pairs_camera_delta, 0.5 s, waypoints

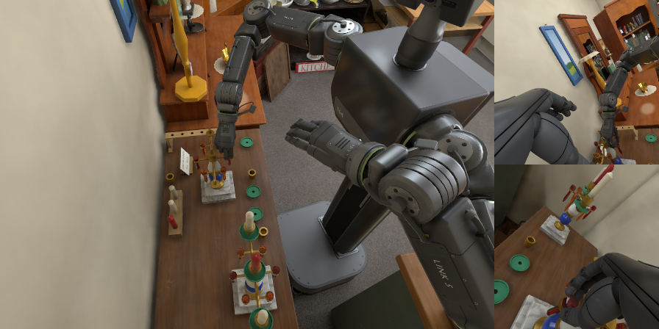R -60 -37 924, -5 58 81, -10 80 -59, 15, tips 13 22 105, 20 49 105, 6 51 106, -9 36 47, -18 35 42. L 129 -32 500, -12 13 98, 67 74 -2, 81, tips 13 10 103, 18 -89 104, 3 -90 105, -11 -90 102, -24 -88 86. Base. Camera 951, 0 -58 -81

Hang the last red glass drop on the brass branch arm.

R: position x=+10 y=-19 z=-17 rotation rx=-0.4 ry=-2.2 rz=-2.1 grip=+15 thumb thumb_x=+0 thumb_y=-8 thumb_z=+0 index index_x=+0 index_y=+13 index_z=+0 middle middle_x=+0 middle_y=+11 middle_z=+0 ring ring_x=+0 ring_y=-1 ring_z=+3 little little_x=+1 little_y=-1 little_z=+1 | L: position x=+0 y=-1 z=+0 | base forward=+0 left=+0 turn_left=+0.0
